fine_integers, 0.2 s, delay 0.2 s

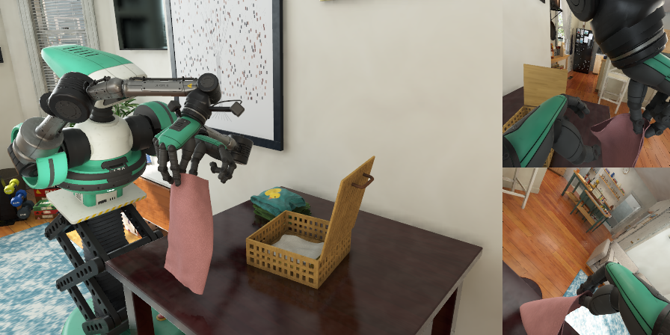R 585 -101 1054, -11 -11 -99, 10 -99 10, 0, tips 14 39 125, 25 49 125, 7 52 126, -10 43 56, -22 41 51. L 579 1 1026, 41 -63 -66, -89 -43 -15, 60, tips 15 -9 124, 24 -84 125, 6 -84 125, -10 -40 66, -21 -39 60. Camera 1264 -603 1352, -63 71 -32, 75 66 -3
58473,-10117,105449,30265,1496,-1715,0,1423,3933,12491,2518,4934,12541,677,5164,12573,-969,4281,5596,-2174,4147,5099,57930,129,102649,21571,-14593,10825,5985,1514,-902,12398,2360,-8377,12492,642,-8396,12533,-974,-4003,6638,-2134,-3873,5965

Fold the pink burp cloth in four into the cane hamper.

58464,-10109,105443,30269,1494,-1717,0,1674,5987,11699,2100,3961,12086,550,4210,12055,-978,4303,5581,-2108,4063,5174,58830,-2122,101851,21562,-14575,10868,5968,1517,-887,12397,2357,-8396,12492,639,-8415,12536,-975,-4005,6649,-2078,-3879,5891
